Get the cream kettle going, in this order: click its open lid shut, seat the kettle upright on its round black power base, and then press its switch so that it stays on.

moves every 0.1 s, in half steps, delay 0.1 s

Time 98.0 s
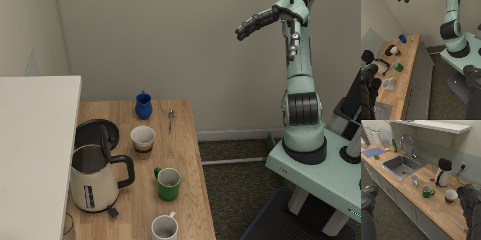C545 R572654489441546433427504568152t500408677i515590678m485590678e629689591 L631656386454561564588535531152t500592677i515409678m485409678e729633398

hold
R495502497
R488508492500498500500
R472518484500494500500
R456528475500490500500
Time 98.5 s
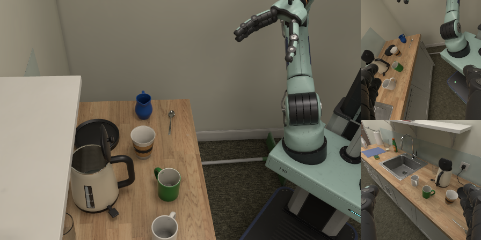C545 R571655488442546433426504567152t500408677i515590678m485590678e629689591 L631656386454561564588535531152t500592677i515409678m485409678e729633398

R440536468500488502500e446514504
R428544461500486502500e433516503
R421550456498486502500e428518500
R418552453498486502500e428518498
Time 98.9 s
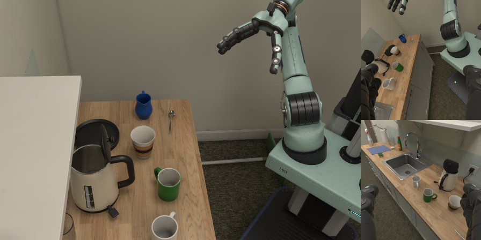C545 R555665479450546427419504558152t500408677i515590678m485590678e613692592 L631656387453561564588535531152t500592677i515409678m485409678e729633398

R418552453498484502500e429518493
R418552455500484502500e424518488
R416552455500484502500
R416550453498486502500
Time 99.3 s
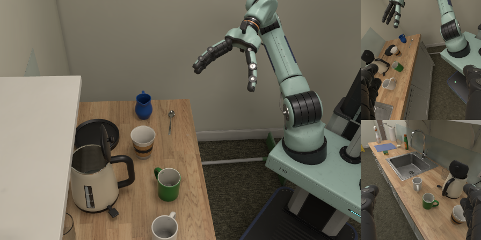C545 R537676469459545421412503547152t500408677i515590678m485590678e597696589 L631656387453561564588535531152t500592677i515409678m485409678e729633398

R416550453498486502500e425518478
R416550455498486502500e420524473
R416552455500484502500e419526469
R414552456500486502500e420528464
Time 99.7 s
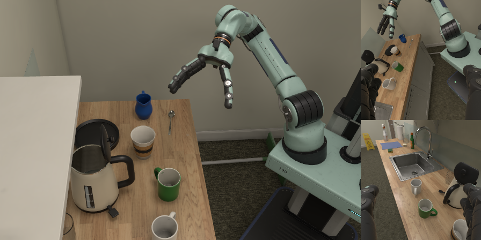C545 R522685460467545417407502538152t500408677i515590678m485590678e584699585 L631656387453561564588535531152t500592677i515409678m485409678e729633398

R416550453498486502500
R416550453498486502500
R414552456500486502500
R416552455500486502500e424536445
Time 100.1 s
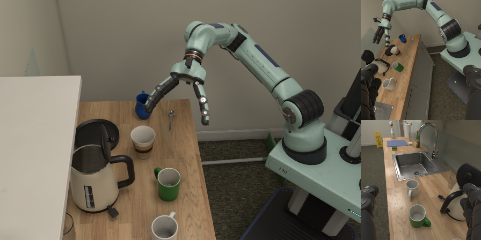C545 R504696450477544413403501526152t500408677i515590678m485590678e567706577 L631656387453561564588535531152t500592677i515409678m485409678e729633398

R423546460500488502500e433536447
R435540465500490502500e446528453
R451528474498492502500
R469518482
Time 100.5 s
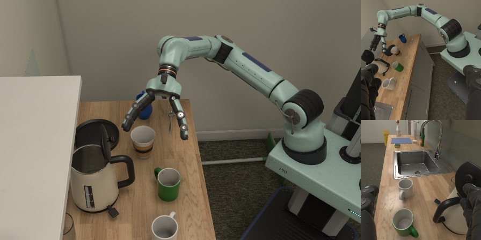C545 R490706441486544411401500516152t500408677i515590678m485590678e552713566 L631656387453561564588535531152t500592677i515409678m485409678e729633398

R484510491500498500500
hold
hold
hold
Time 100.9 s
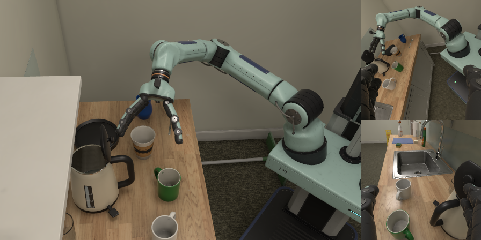C545 R487708440487544411401500514152t500408677i515590678m485590678e549715562 L631656387454561564588535531152t500592677i515409678m485409678e729633398

hold
R491502498
R481504496500502500500
R468508495
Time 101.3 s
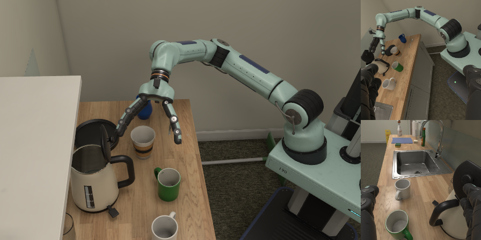C545 R485708439487544411401500515152t500408677i515590678m485590678e548715561 L631656387454561564588535531152t500592677i515409678m485409678e729633398

R459510493
R455508492
R457506493
R458506497
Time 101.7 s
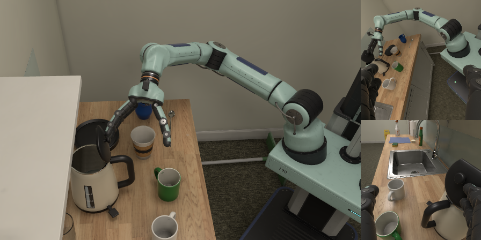C545 R476710438487544411401501515152t500408677i515590678m485590678e544715556 L631656386453561564588535531152t500592677i515409678m485409678e729633398

R456508504500502502500
R448514516e483510477
R440516526
R432520534
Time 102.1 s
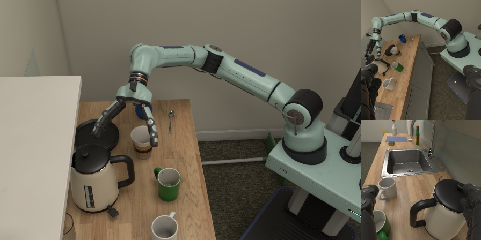C545 R464713441486544411401500515152t500408677i515590678m485590678e540717551 L631656387453561564588535531152t500592677i515409678m485409678e729633398

R430520536
R428520536
R428522536
R434532533
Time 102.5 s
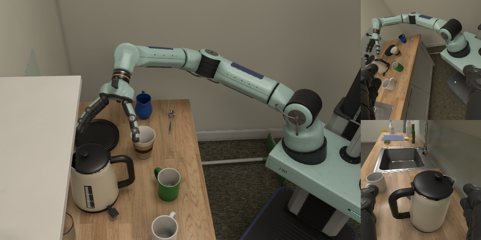C545 R449717449486544411401500515152t500408677i515590678m485590678e536716543 L631656387453561564588535531152t500592677i515409678m485409678e729633398

R444542527
R465552516
R485556507
R497546503
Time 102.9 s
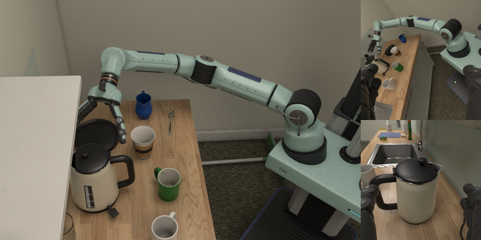C545 R441726453486544411401500515152t500408677i515590678m485590678e533718538 L631656386453561564588535531152t500592677i515409678m485409678e729633398

R500528502
R502512500
hold
hold
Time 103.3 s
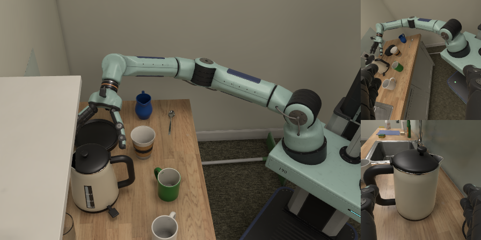C545 R441732453486544411401500516152t500408677i515590678m485590678e534723539 L631656387454561564588535531152t500592677i515409678m485409678e729633398

hold
R498502492t500503500i500497500m500497500
R498508482t500505500i500495500m500495500
R497516468
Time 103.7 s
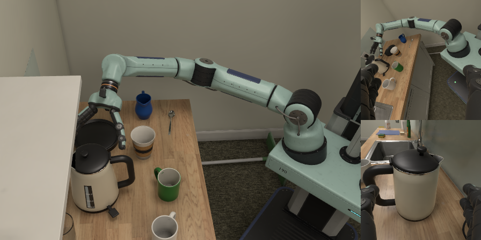C545 R441732452486544411401500516152t500410677i515588678m485588678e534723539 L631656387454561564588535531152t500592677i515409678m485409678e729633398

R497520458500502500500t500503501i500498501m500498501e492522483
R497522451t500512503i500491502m500491502
R499522451500502500500t500502500i500498500m500498500
R502520452t500501499i500498499m500498499
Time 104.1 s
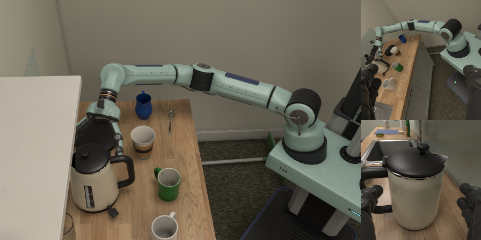C545 R440737441485544411401500517138t500420679i515580680m485580680e531727534 L631656387454561564588535531152t500592677i515409678m485409678e729632398

R503518456t500499498i500500498m500500498
R503514460i500498499m500498499
R502508465t500503499i500497499m500497499
R500504473t500507501i500494501m500494501
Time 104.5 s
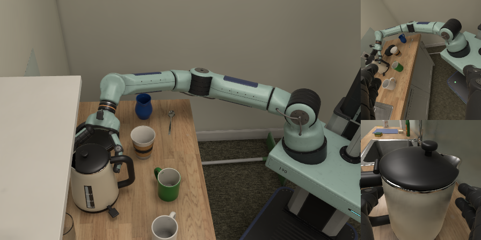C545 R441740433485544411401500517138t500419677i515580678m485580678e530729531 L631656387454561564588535531152t500592677i515409678m485409678e729633398

R500502482t500500499i500499500m500499500
R500500490t500499500
hold
hold
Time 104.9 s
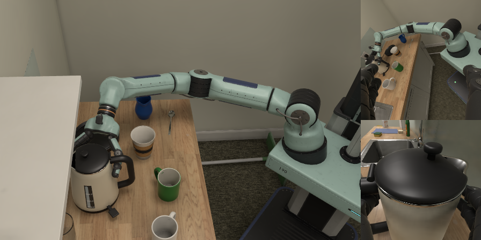C545 R441741430485544411401500517134t500420677i515577678m485577678e530729529 L631656387454561564588535531152t500592677i515409678m485409678e729632398

Rt500502500i500499500m500499500
Rt500505500i500495500m500495500
Rt500505500
Rt500504500i500495500m500495500
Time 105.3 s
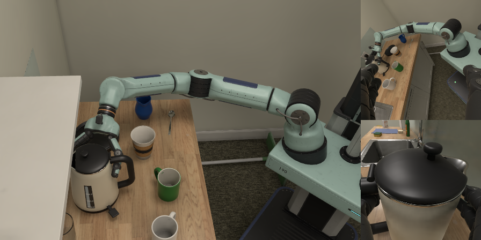C545 R441741430485544411401500517129t500423677i515575678m485575678e530729529 L631656387454561564588535531152t500592677i515409678m485409678e729633398

Rt500498500i500495500m500495500
Ri500495500m500501500
Ri500495500m500501500
Ri500495500
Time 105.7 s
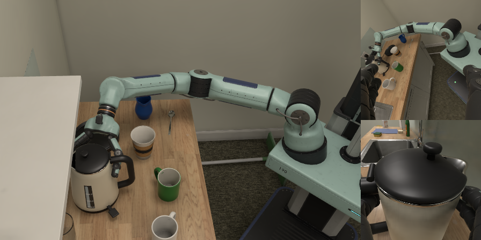C545 R441741430485544411401500517127t500421677i515569678m485574678e530729529 L631656387454561564588535531152t500592677i515409678m485409678e729632398

Ri500499500
Rt500514502i500492501m500491501
Rt500527502i500482501m500481502
Rt500536501i500474501m500474502
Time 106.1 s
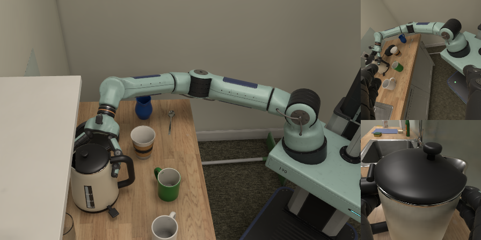C545 R441741430485544411401500517123t500424677i515567678m485572678e530729529 L631656387454561564588535531152t500592677i515409678m485409678e729632398

Ri500474500
R500500500t500535500i500472500m500473501
hold
hold
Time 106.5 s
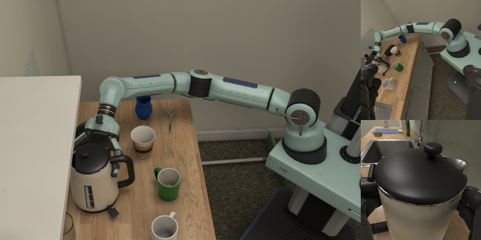C545 R441741430485544411401500517121t500426677i515567678m485571678e530729529 L631656387454561564588535531152t500592677i515409678m485409678e729632398

R500494500
R498484502
R499464506
R500444510
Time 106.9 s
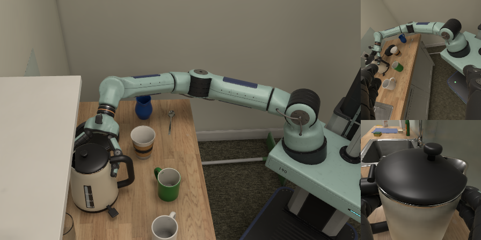C545 R440739431485544412401500517121t500426677i515567678m485571678e530728529 L630656386454561564589535531152t500592677i515409678m485409678e729633398

R503426522498504500500
R500426539500512498500
R495446562500522498500
R495472579500530500500
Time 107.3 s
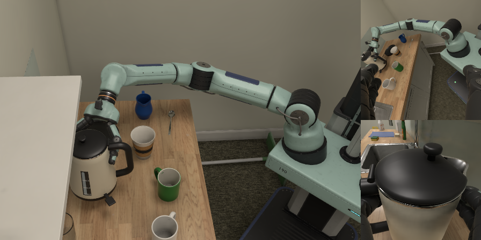C545 R439727436479544413403500523121t500426677i515567678m485571678e531722532 L631656386454561564589535531152t500592677i515409678m485409678e729633398

R492488586500536500500e542508589
R494490585498536498500e543504581
R494492583498536498500e545492574
R494490583498536500500e546480568
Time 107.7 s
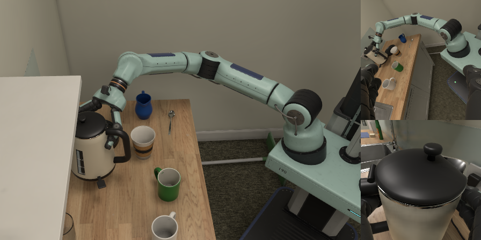C545 R436726457454544423414500551121t500426677i515567678m485571678e542721554 L631656386454561564589535531152t500592677i515409678m485409678e729633398

R494490583500534500500e548470561
R494492583500534498500e547466553
R494494583498536498500
R494494583498536498500
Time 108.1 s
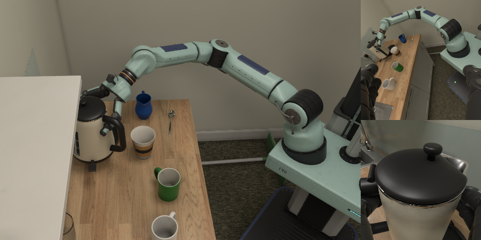C545 R434726475436544437430500572121t500426677i515567678m485571678e552714566 L631656387454561564589535531152t500592677i515409678m485409678e729633398

R493492577500534500500
R493492569500530500500
R496504554500520498500
R497514542500512498500
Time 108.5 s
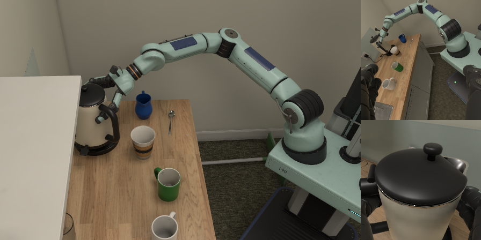C545 R432727490424544452447500585121t500426677i515567678m485571678e559706571 L631656386454561564589535531152t500592677i515409678m485409678e729633398

R500516527
R502508516498502500500
hold
hold
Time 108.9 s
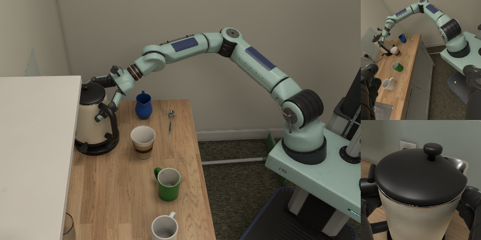C545 R431731494423544454449500586121t500426677i515567678m485571678e560708572 L631656387454561564589535531152t500592677i515409678m485409678e729633398

hold
hold
hold
R504490501
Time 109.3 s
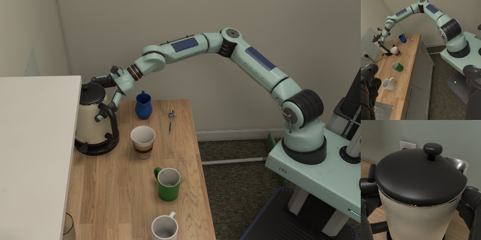C545 R431731494423544454449500586121t500426677i515567678m485571678e560708572 L631656387454561564589535531152t500592677i515409678m485409678e729633398

R506490501
hold
hold
hold
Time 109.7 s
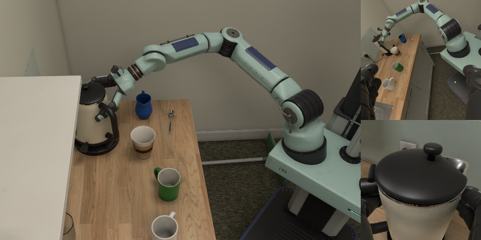C545 R431730494423544454449500586121t500426677i515567678m485571678e561708572 L631656387454561564589535531152t500592677i515409678m485409678e729633398

R504496499
R504502499
R504510499
R504514499
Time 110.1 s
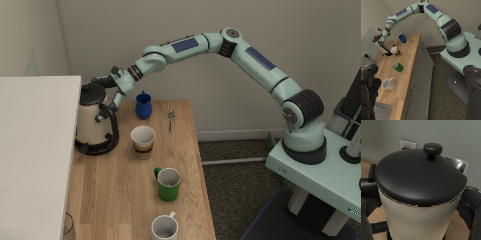C545 R431732494423544454449500586121t500426677i515567678m485571678e560708573 L631656387454561564589535531152t500592677i515409678m485409678e729633398

R504512499
R504508499
R504504501
R504502501
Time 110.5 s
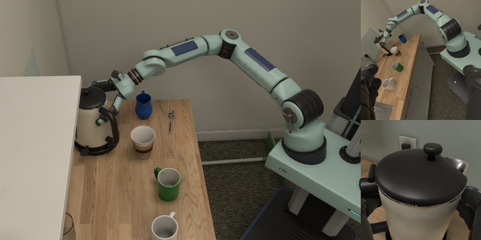C545 R431736494423544454449500586121t500426677i515567678m485571678e560710573 L631656387454561564589535531152t500592677i515409678m485409678e729633398

R504498501
R502500500500502500500t500526501i500479500m500480501
Rt500509501i500493501m500493501
Rt500499500i500501500m500501500
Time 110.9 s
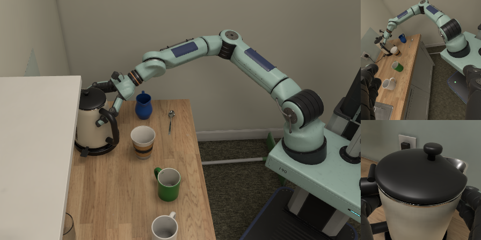C545 R431737494422544455450500587122t500425677i515567678m485572678e560711573 L631656387454561564588535531152t500592677i515409678m485409678e729633398

hold
Ri500501500m500501500
Rt500499500m500501500
Rt500498500i500503500m500503500
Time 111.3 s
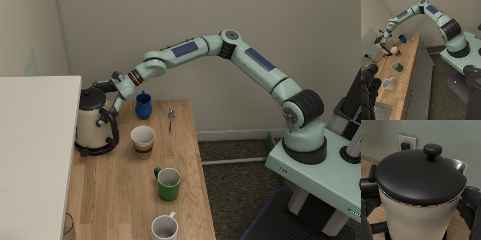C545 R431736494422544455450500587125t500424677i515569678m485573678e560711573 L631656387454561564588535531152t500592677i515409678m485409678e729633398

Rt500494500i500509500m500507500
Rt500494500i500510500m500507500
Rt500495499m500504500
Rm500499500
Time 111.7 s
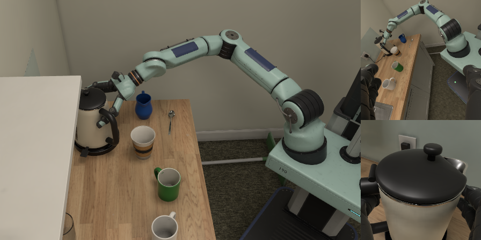C545 R431736494422544455450500587140t500418677i515579678m485581678e560711573 L631656387454561564588535531152t500592677i515409678m485409678e729633398

Rm500498500
Rt500500499m500499500
R500502500
R500504500t500501500
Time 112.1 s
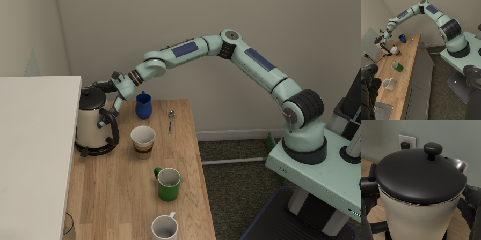C545 R431737494422544455450500587139t500418676i515579678m485579678e560711573 L631656387454561564588535531152t500592677i515409678m485409678e729633398

R500504500
R502504500t500502501
hold
hold
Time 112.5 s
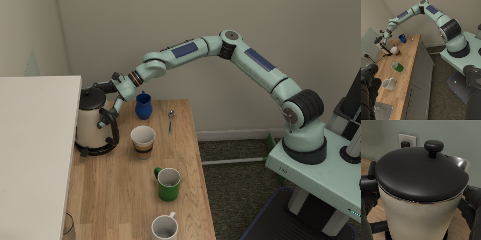C545 R432738494422544455450500587138t500419676i515579678m485579678e560711573 L631656387454561564588535531152t500592677i515409678m485409678e729633398

R500500500
hold
hold
hold
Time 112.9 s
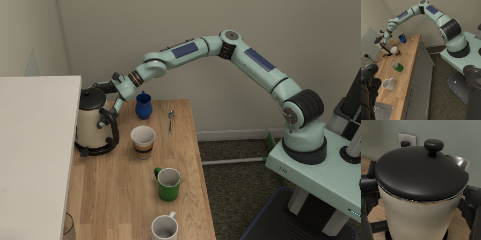C545 R432738494422544455450500587137t500420677i515579678m485579678e560711573 L631656387454561564588535531152t500592677i515409678m485409678e729633398

R498500500
R498502500
hold
hold
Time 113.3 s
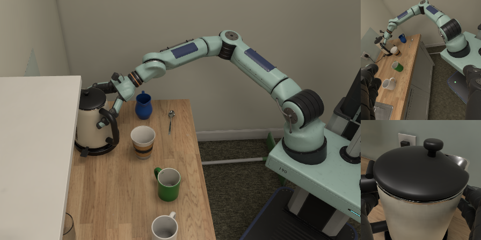C545 R431738494422544455450500587137t500420677i515579678m485579678e560711573 L631656387454561564588535531152t500592677i515409678m485409678e729633398

hold
R508496507t500496500i500504500m500504500e506510507
R515492513t500493500i500506500m500507500e515502513
R523488520
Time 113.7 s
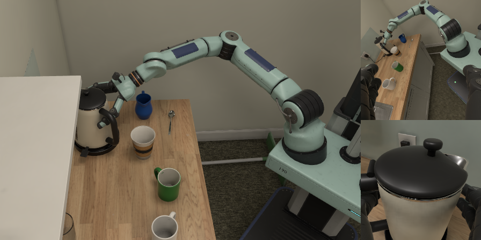C545 R432738495422544455450500587142t500417677i515582678m485581678e561712574 L631656386454561564588535531152t500592677i515409678m485409678e729633398

R530482522t500497500
R536478531i500501500
R543474536
R554470531
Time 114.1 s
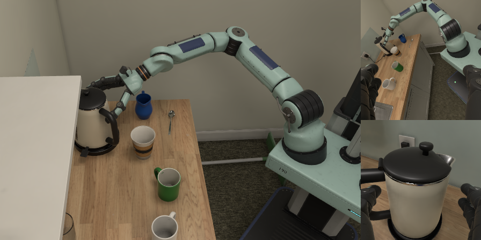C545 R440733502422544455450500587151t500413677i515586678m485586678e570709580 L631656387454561564589535531152t500592677i515409678m485409678e729633398

R564466519500498498500t500503500i500498500m500498500
R564460494504500491500t500506500i500495500m500495500
R559454472510502481500i500492500m500492500
R546454451516502472500i500496500m500495500
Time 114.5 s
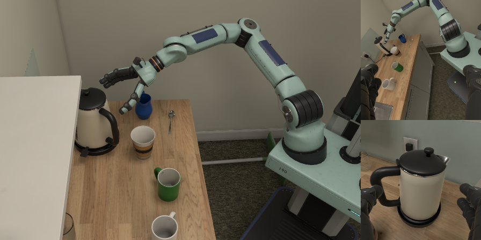C545 R452726503424548457451500587143t500417677i515582678m485582678e578702583 L631656387454561564589535531152t500592677i515409678m485409678e729633398

R531456438519502467500t500502500i500496500m500496500e471398435
R521456430519502465500t500502500i500497500m500497500
R517458429517502465500t500503500
R510464432516502472500i500501500m500501500
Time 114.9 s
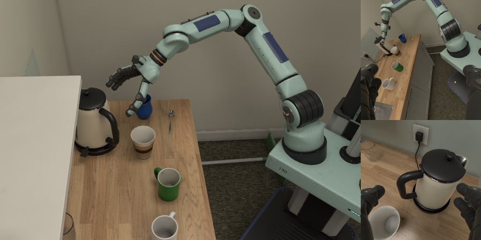C545 R459717490437569465452501588134t500420677i515576678m485576678e574681571 L631656387454561564588535531152t500592677i515409678m485409678e729633398

R502470434514502479500t500506502i500495501m500495501
R494476438512502481500t500499500i500499500m500499500
R484482438509502486500t500501500
R476490438504502491500t500509501i500494501m500494501
